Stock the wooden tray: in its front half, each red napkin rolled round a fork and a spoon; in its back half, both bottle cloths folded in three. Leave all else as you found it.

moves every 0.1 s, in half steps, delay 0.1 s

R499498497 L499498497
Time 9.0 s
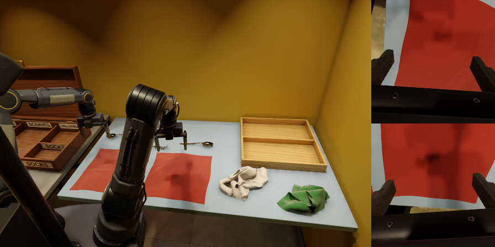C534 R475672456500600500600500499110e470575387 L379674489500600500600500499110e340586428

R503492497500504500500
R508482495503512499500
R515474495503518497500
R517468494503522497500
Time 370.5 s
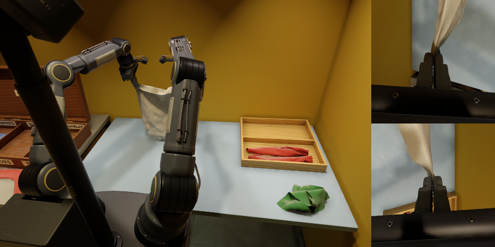C534 R494624515506594534517466592002e498568417 L431624527506594534483534408002e387572439

hold
hold
hold
hold
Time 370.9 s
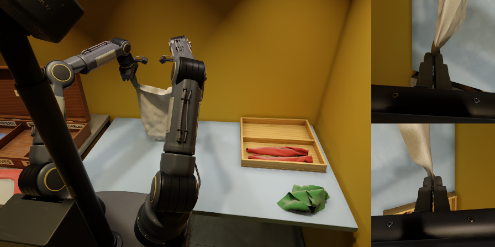C534 R494624515506594534517466592002e498568417 L431624527506594534483534408002e387572439

hold
hold
hold
hold
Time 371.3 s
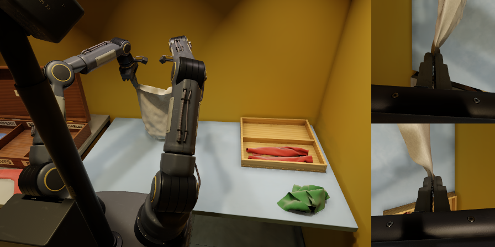C534 R494624515506594534517466592002e498568417 L431624527506594534483534408002e387572439

hold
hold
hold
hold
hold
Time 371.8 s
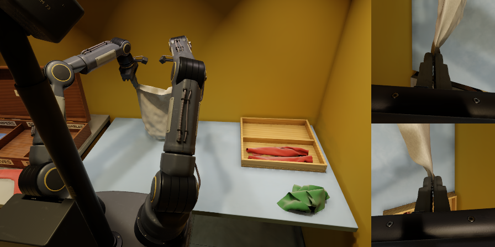C534 R494624515506594534517466592002e498568417 L431624527506594534483534408002e387572439

hold
hold
R500506489 L497504490
R499514480 L494514481
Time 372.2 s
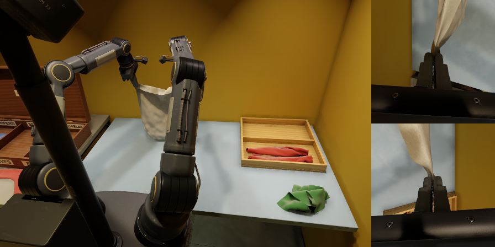C534 R494624515506594534517466592002e498568417 L431624527506594534483534408002e387572439

R499524468 L490524469
R498532459 L489532460
R495538456 L491536456
R493538457 L491538456
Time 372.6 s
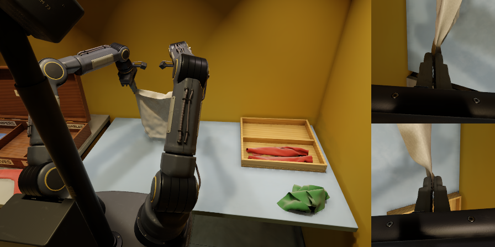C534 R494629509506594534517466592002e501564411 L430629521506594534483535408002e383568435

R492538459 L490538458
R493538457 L492538459
R492538454 L493538457
R493536457 L493538455
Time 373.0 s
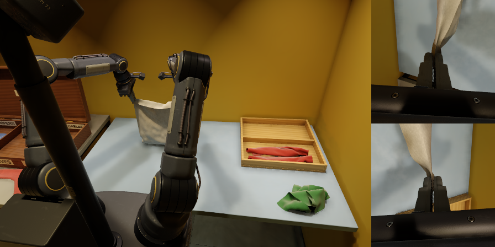C534 R492638500506594534517466592002e502560406 L428638512506594534483535408002e379564430

R492538459 L493536457
R493540457 L493538457
R495538457 L492538459
R493538457 L493540457
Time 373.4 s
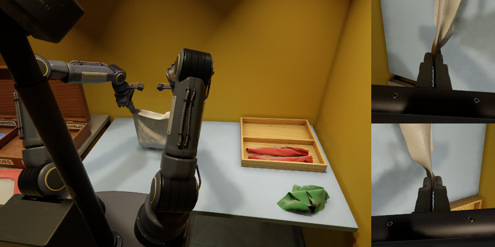C534 R490647491506594534517466592002e502558402 L426647503506594534483535408002e376561427

R492540459 L495540457
R492540459 L494540459
R494540459501500498500 L491540460
R492540459503500499500 L492540459
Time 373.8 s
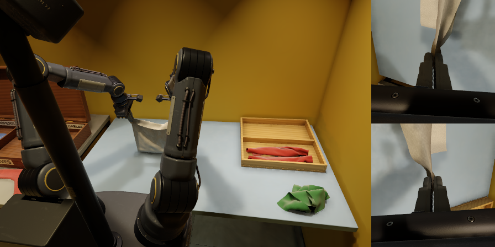C534 R489656482506594534517466592002e502557399 L425656494506594534483535408002e376560425

R492540459 L492540459503500499500
R494540459 L494540459
R493540461502500501500 L494540459
R494542459 L494542459502500501500e513500500
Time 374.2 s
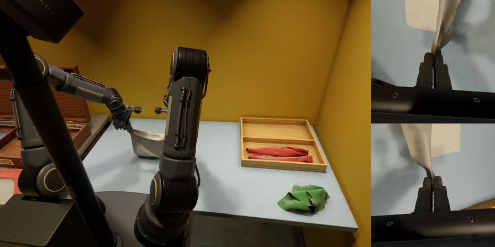C534 R487665474506593535517465592002e499556399 L423665486507593535483536408002e377559423

R492540459503500499500 L492540459
R492540459 L493540457503500499500
R493540457503500499500 L493540457
R493540457 L493540457502500501500
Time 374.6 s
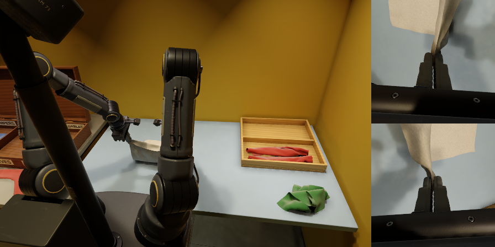C534 R486674465507593536517463591002e493556400 L422674477507593537483537409002e381558423

R492540459 L493538461
R492540459503500499500 L494540459502500501500e562502500
R494538459 L492538459e533510515
R492538459e400530516 L491538456503500499500e494520532
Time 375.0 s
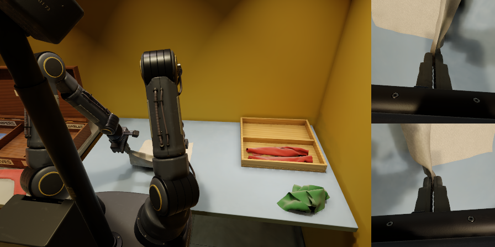C534 R484683457507592538516462591002e476557403 L420683469507592538483538409002e392558422

R492538459503500499500e408540517 L490540458e472530545
R494538459e413546516 L494538459503500499500
R496530464502500501500e431540513 L496528466503500499500
R496520475502502501500e458530510 L498518478503500499500
